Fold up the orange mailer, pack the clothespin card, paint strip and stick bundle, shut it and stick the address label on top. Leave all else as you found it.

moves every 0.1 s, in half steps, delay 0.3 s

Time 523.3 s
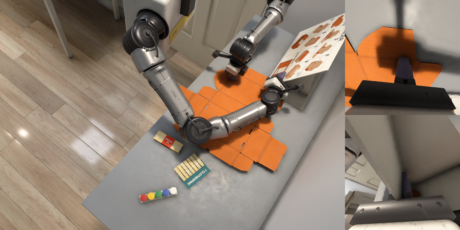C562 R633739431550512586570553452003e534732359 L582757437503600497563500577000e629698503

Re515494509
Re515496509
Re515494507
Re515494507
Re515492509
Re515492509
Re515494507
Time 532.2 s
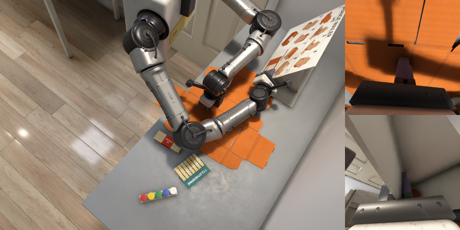C562 R622739434550513586570553452003e528731354 L552757398501600500565499576000e604701460

hold
hold
R509504509 L484526503
hold
hold
R511504509 L482526500
hold
hold
R511504511
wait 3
L482526502
R513504513
hold
L482528502
hold
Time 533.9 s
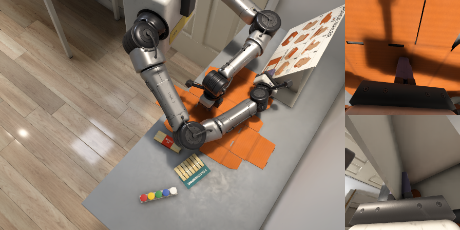C562 R622739434549513586570553452003e528731354 L552757398502600501564499576000e603701460

hold
hold
R515504515
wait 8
R515504515
hold
L482530502
R515504517
R517504517
hold
hold
hold
hold
hold
hold
R517504517
hold
hold
hold
hold
hold
R517504517
hold
R519504518
hold
L480532502
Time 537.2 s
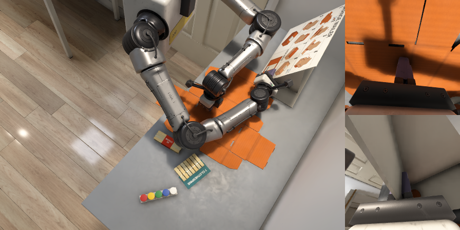C562 R622739434549513586570553452003e528731354 L552757398502600501564498577000e604701460

R518506520
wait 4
R518504520
hold
hold
R494502501 L502502504500500500510
L502500504500500500505
L500502500
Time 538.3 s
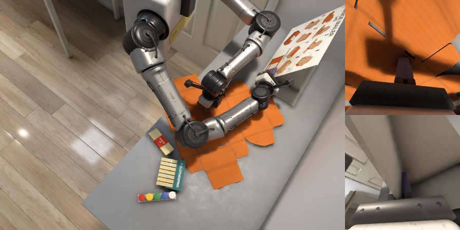C562 R624739436551512585569553451003e530731355 L551757397500600500565500576000e603701460

hold
hold
hold
hold
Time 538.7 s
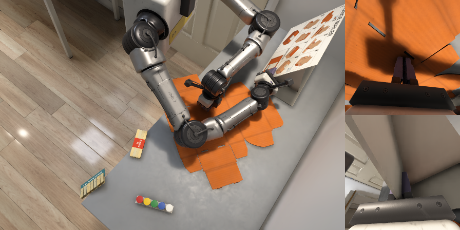C562 R623739436550512586569554452003e530731355 L551757398500600500565500576003e603701460

hold
hold
hold
hold
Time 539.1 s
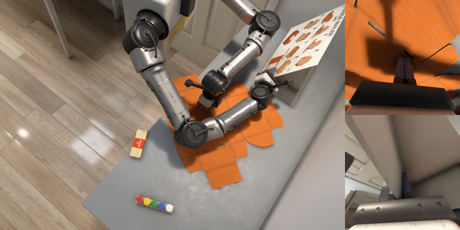C562 R623739436550512586569554452003e530731355 L551757398500600500565500576000e603701460

hold
hold
hold
hold
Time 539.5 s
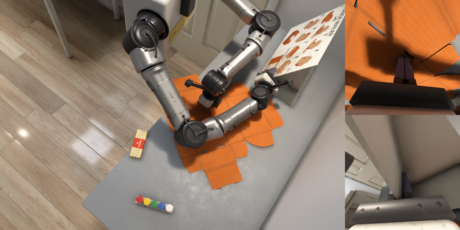C562 R623739436550512586569554452003e529731355 L551757398500600500565500576000e603701460

hold
hold
hold
L500506500500498500500
